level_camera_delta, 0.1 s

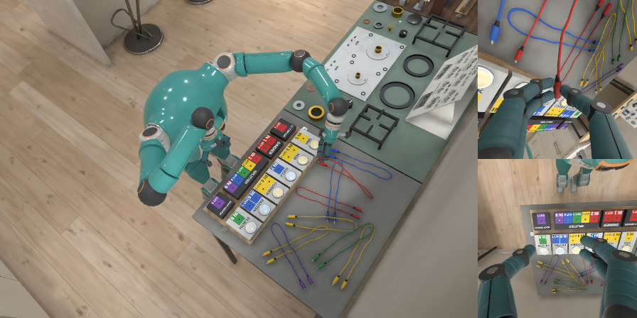R -235 1140 645, 0 100 -1, 61 0 79, 70, tips 0 -44 145, 12 43 146, -12 43 146. L 167 1341 715, -23 87 -43, 2 -43 -90, 6, tips 0 12 145, 12 -12 147, -12 -11 147. Base. Camera 1475, -12 87 48, 99 13 0

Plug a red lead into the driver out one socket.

R500500500500500500501t500500500i500500500m500500500 L499450498485476528494t500483492i500513495m500513495 B500500500
